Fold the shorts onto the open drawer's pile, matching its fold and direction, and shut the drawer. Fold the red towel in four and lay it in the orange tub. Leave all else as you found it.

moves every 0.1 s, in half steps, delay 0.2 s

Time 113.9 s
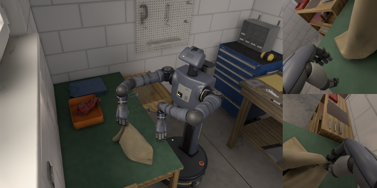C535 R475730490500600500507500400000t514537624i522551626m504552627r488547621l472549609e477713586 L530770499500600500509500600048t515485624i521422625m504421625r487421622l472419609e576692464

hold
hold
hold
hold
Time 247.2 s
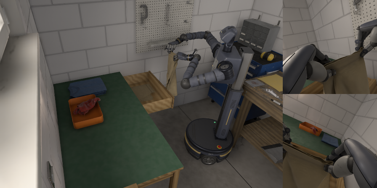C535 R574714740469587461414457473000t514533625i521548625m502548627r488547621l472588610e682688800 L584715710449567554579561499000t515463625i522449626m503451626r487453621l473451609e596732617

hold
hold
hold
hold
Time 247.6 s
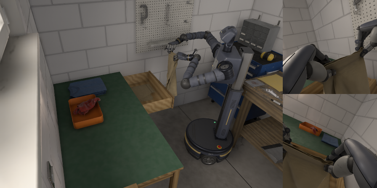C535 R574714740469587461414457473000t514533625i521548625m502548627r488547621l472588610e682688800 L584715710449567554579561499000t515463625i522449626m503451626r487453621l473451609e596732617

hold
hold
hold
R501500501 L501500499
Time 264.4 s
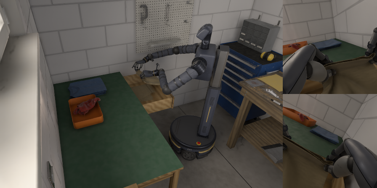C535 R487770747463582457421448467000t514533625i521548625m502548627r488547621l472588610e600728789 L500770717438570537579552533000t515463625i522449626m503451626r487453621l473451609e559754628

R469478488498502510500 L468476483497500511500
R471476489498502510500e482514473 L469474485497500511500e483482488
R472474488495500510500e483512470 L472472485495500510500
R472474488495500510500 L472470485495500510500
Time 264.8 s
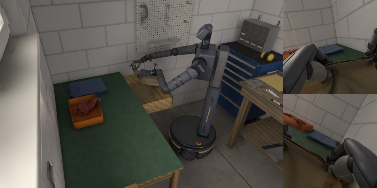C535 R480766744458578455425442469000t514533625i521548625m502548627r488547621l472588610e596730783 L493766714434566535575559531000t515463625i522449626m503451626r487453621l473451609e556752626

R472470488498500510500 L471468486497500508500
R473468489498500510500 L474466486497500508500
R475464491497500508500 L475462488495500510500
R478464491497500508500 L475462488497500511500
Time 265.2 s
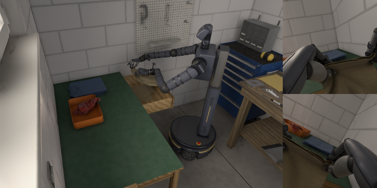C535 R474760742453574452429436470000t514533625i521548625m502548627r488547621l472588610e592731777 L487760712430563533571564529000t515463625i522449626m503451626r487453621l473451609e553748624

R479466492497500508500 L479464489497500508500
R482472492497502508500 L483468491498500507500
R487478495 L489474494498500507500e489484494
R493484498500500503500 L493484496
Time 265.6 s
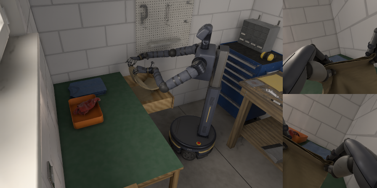C535 R469752740448570450433431472000t514533625i521548625m502548627r488547621l472588610e588729772 L482752710426559531567569528000t515463625i522449626m503451626r487453621l473451609e551745622

R497490500 L497490497
R500496500499500501500
hold
hold
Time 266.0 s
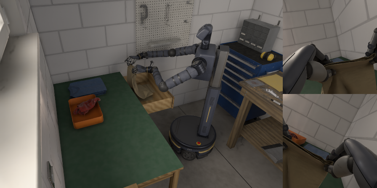C535 R468749739447569450435430473000t514534625i521548625m502548627r488547621l472588610e586728771 L480750709424558531565571527000t515463625i522449626m503451626r487453621l473451609e550743622

R500500500
hold
hold
hold
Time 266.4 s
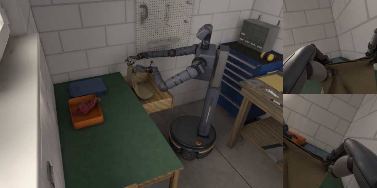C535 R468750739447568450435429473000t514534625i521548625m502548627r488547621l472588610e586728770 L480750709424558531565571527000t515463625i522449626m503451626r487453621l473451609e550743622

hold
hold
hold
hold
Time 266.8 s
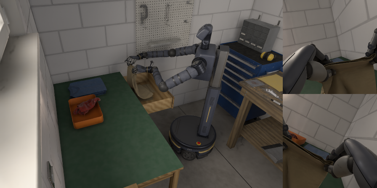C535 R468750739447568450435429473000t514534625i521548625m502548627r488547621l472588610e586728770 L480750709424558531565571527000t515463625i522449626m503451626r487453621l473451609e550743622

hold
hold
hold
hold
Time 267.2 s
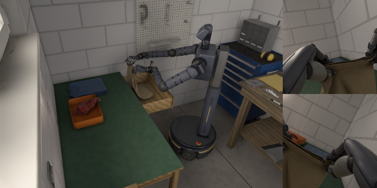C535 R468750739447568450435429473000t514534625i521548625m502548627r488547621l472588610e586728770 L480750709425558531565571527000t515463625i522449626m503451626r487453621l473451609e550743622

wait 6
R500506500 L500506497
R499516499 L500516497499500501500
R496530498500500503500 L497530497
R496540498498500504500 L497538497498500504500
R499546499 L499542499
R503544500501500499500 L503542500500500500500
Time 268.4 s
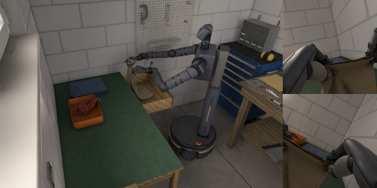C535 R467753739446568450435429473000t514534625i521548625m502548627r488547621l472588610e585729768 L479753709424558530565571527000t515463625i522449626m503451626r487453621l473451609e550744622

R511534506503500494500 L514536506502500493500
R519528512505500490500 L525528509503500489500e507510507
R531524518507500487500 L535522514505498487500e507508510
R540520520506500486500e539510562 L541520517503498486500
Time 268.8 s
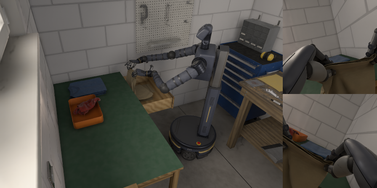C535 R468762739447568450435429473000t514534625i521548625m502548627r488547621l472588610e584732763 L480762709424558530565571527000t515463625i522449626m503451626r487453621l473451609e553747623

R545520521506500486500e542504565 L543522520503498486500
R545522521505500487500e537500556 L545520518503498486500
R539524518505500487500 L541522517503500486500
R538524517506500486500 L536524515505500485500
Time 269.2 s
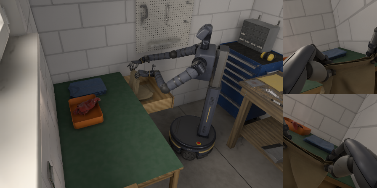C535 R476767743454575453428437470000t514533625i521548625m502548627r488547621l472588610e592734774 L488767713430564531572563530000t515463625i522449626m503451626r487453621l473451609e555750626

R535526517506500486500 L535526514503498486500
R534526515505500487500 L536526515505500487500
R534526515505500487500 L536526515505500487500
R534526515507500487500 L535526514503500486500
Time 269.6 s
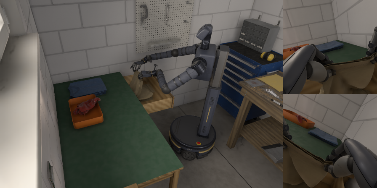C535 R484773746461581456423446468000t514533625i521548625m502548627r488547621l472588610e597733783 L496772716437571532577555532000t515463625i522449626m503451626r487453621l473451609e558753629

R534528515507500487500 L534526512503500486500
R534528515505500487500 L534528512505498487500e511510512
R534526515505500487500 L534528512505498487500
R531526515505500487500 L531526512503500489500
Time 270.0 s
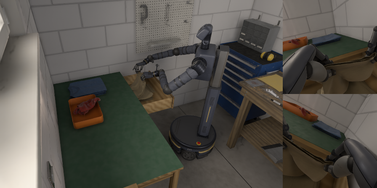C535 R491779749469586459418454466000t514533625i521548625m502548627r488547621l472588610e601731788 L504778719444576534582546533000t515463625i522449626m503451626r487453621l473451609e561757631

R528524512505500490500 L529524511503500489500
R522520509505500490500 L524520508502500490500
R517514506504500493500 L517512506502500493500
R510508505 L511508503502500496500
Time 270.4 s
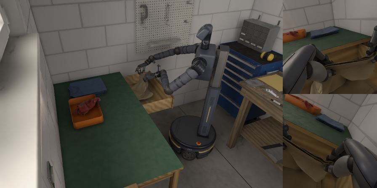C535 R498785752476589462415462465000t514533625i521548625m502548627r488547621l472588610e605730791 L510785722450579536586538535000t515463625i522449626m503451626r487453621l473451609e564759634

R506506503501500499500
hold
hold
R500498500
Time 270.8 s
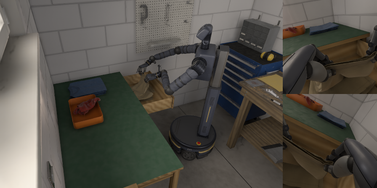C535 R501787753479591463413465464000t514533625i521548625m502548627r488547621l472588610e606730793 L513787723453580536587535536000t515463625i522449626m503451626r487453621l473451609e565760634

hold
R504502502501500499500 L504502502501500499500
R508506503502500496500 L508506503502500496500
R514514506503500494500e503492506 L515514505502500493500
R520520509504500493500e504492507 L522520506502500493500
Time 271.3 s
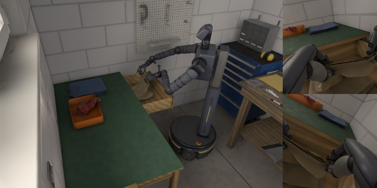C535 R501788754480591464413466464000t514533625i521548625m502548627r488547621l472588610e606729793 L513787724454581537587534536000t515463625i522449626m503451626r487453621l473451609e565760635

R524526511503500492500e504494507 L525524509503500492500
R525528512505500490500 L525528509505500490500
R524530511505500490500 L525530509503500489500
R522532509505500490500 L525532509503500489500
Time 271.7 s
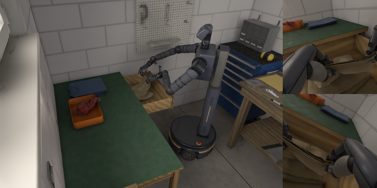C535 R506792756485593466411472463000t514533625i521548625m502548627r488547621l472588610e607728794 L518792725458583538589528537000t515463625i522449626m503451626r487453621l473451609e568762636

R522534509506500489500 L522532509503500489500
R521534511506500489500 L521532508503500489500e510506505
R518534510505500490500 L520532506505500490500e508506503
R518538508503500489500 L520536506505500490500e511508503
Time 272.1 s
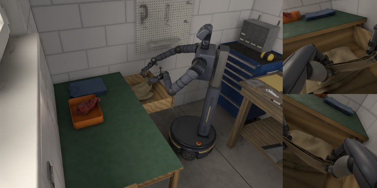C535 R511799758492595469409480463000t514533625i521548625m502548627r488547621l472588610e608728795 L523799728465585540591520537000t515463625i522449626m503451626r487453621l473451609e571764637

R517536506505500490500 L520538506505500490500
R514536506503500492500 L517536506503500492500
R513530505504500493500 L511528503502500493500
R508522503503500494500 L508520500503500494500
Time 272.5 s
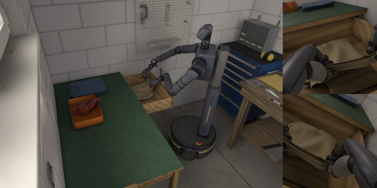C535 R515807759499596472408488462000t514533625i521548625m502548626r488547621l472588610e607729794 L527807729471586542592512538000t515463625i522449626m503451626r487453621l473451609e574766638

R503510503 L506510500
R501504501 L503504500
hold
hold
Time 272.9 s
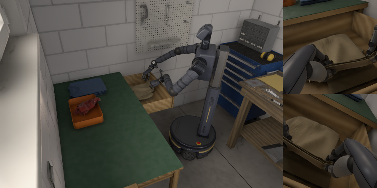C535 R517811760502596473408491462000t514533625i521548625m502548626r488547621l472588610e607731793 L529811730474586543592509538000t515463625i522449626m503451627r487453621l473451609e576767639

hold
R500500500t505535484i498482491m503490494r500501500 Lt504465483m502511494
Rt504525490i499493496m502498496r499507501l500499500 Lt502476489i498511495m501502496r500493501l498494501
Rt502504497i500510501m500513499r499517502l500493501 Lt500499497i499493499m501489500r499483502l497482501
R500500500t501488500i500522501m500524501r499521501l501488500 Lt500515499i499482500m500477499r500477501l498477500
Rt501483500i500520500m501518499r500518500l501490499 Lt499520500i499481499m501478500r500484500l501481499
Rt500483501i500517499m502513499r501509499l500497498 Lt500521501i500481499m501484499r501493499l502491499
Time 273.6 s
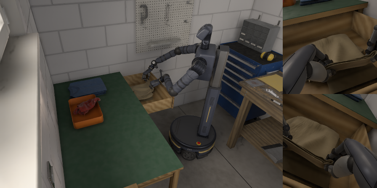C535 R517811760502596473408491462002t514536624i521552626m503553626r487553622l472584611e607731793 L529811730473586543592509538000t515461624i522446626m503448626r487447622l471445610e576767639

Rt500493500i500508499m501505499r501504499l500499499 Lt500509500i500492499m500494499r501494499l502495499
Ri500503500r501505499l500501499 Lt500501500i500498500m500499500l501497500
Rt500501500r500504500
Ri500499500
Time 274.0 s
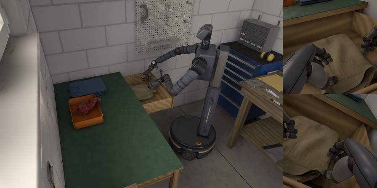C535 R517811760502596473408491462039t515519624i521574625m504572625r487570622l472576610e607731792 L529811730474586543592509538041t515482624i521425625m504426625r487430622l472427609e576767639

hold
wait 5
R500498500
R503490500 L503492500
R504480502 L504480502
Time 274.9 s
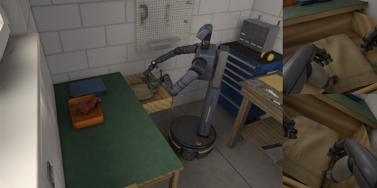C535 R517811760502596473408491462038t515520624i521573625m504573625r487574622l472576609e607731792 L529811730474586543592509538038t515480624i521427625m504426625r488426622l473424609e576767639

R507466504 L508464503
R510454505e511462526 L510454505e489492502
R511446503e512456527 L510446505
R511444503e513458526 L510446502
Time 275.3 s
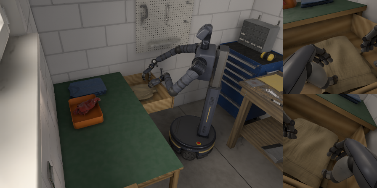C535 R518806761502596473408491462038t515520624i521573625m504573625r487574622l472576609e608728795 L530806730474586544592509538038t515480624i521427625m504426625r488426622l473424609e575767639

R507448502500500503500e515466522 L507448502499500501500
R504450502497500506500e515474519 L504450499497500506500
R500452500496500507500 L503452500498500507500
R501454501497500506500 L503456497496500507500
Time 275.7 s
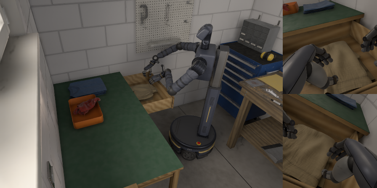C535 R519795761500596473408490462038t515520624i521573625m504573625r487574622l472576609e611720800 L532794731473586543592510538038t515480624i521427625m504426625r488426622l473424609e573765639

R501456499497498506500 L503456497496500507500
R500458500497500508500 L503458497497500508500
R501464499497500508500 L503462497498500507500
R501468501497500506500 L503468497497500506500
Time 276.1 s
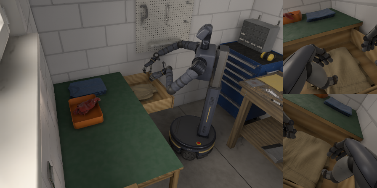C535 R519785761496595471409484462038t515520624i521573625m504573625r487574622l472576609e614715804 L532785730468586541591516538038t515480624i521427625m504426625r488426622l473424609e571764641

R500474500498500504500 L502476496498500504500
R500482500498500504500 L500484497498500504500e490492498
hold
hold
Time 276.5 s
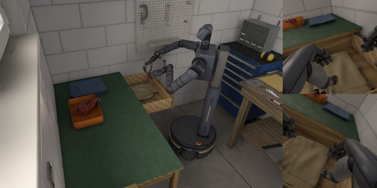C535 R520780760493595469409481462038t515520624i521573625m504573625r487574622l472576609e617714805 L532779729465585540590520538038t515480624i521427625m504426625r488426622l473424609e570763642

hold
R498488510 L504498502
hold
R502488514 L503498500 B500500502
L502500496 B500500506
R503498500500500500500 L504498502 B500500499
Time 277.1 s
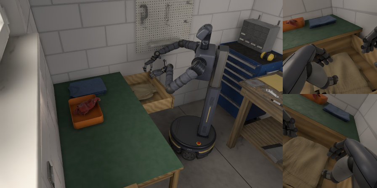C535 R520780760492595468410480462038t515520624i521573625m504573625r487574622l472576609e617714806 L532778729464585539590521538038t515480624i521427625m504426625r488426622l473424609e569762642

R500498497 L507498507
R503500503 L504500507
R501500504 L500502500
R499500499 L500500497
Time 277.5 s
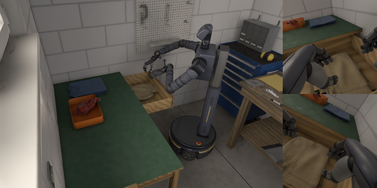C535 R520779760493595468410480462038t515520624i521573625m504573625r487574622l472576609e618714806 L533778730464585539590521538038t515480624i521427625m504426625r488426622l473424609e569761642

hold
R497500497 L497500497
hold
R500498497
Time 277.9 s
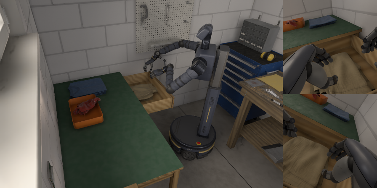C535 R520780761492595468410480462038t515520624i521573625m504573625r487574622l472576609e618714806 L533778730464585539590521538038t515480624i521427625m504426625r488426622l473424609e569762642

hold
R500500500 L500500500
hold
hold
